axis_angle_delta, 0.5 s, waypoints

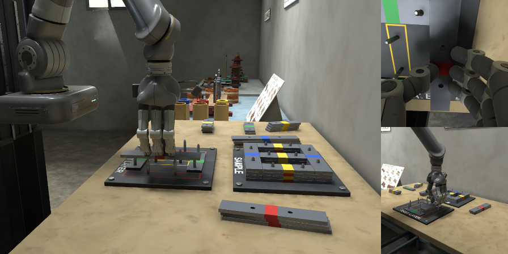R 456 -189 90, 0 0 -100, 1 -100 0, 15, tips 0 -21 176, 30 18 178, 0 18 178, -30 17 178. Base. Camera 633 -977 334, -13 96 -24, 99 13 -1

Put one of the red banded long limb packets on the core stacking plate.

position: -0.1 0.1 -2.0; gripper: 0.0; thumb: 0.0 2.3 -1.0; index: 0.0 -1.2 -0.5; middle: 0.0 -1.1 -0.4; ring: 0.0 -1.2 -0.5
base: 0.0 0.0 0.0
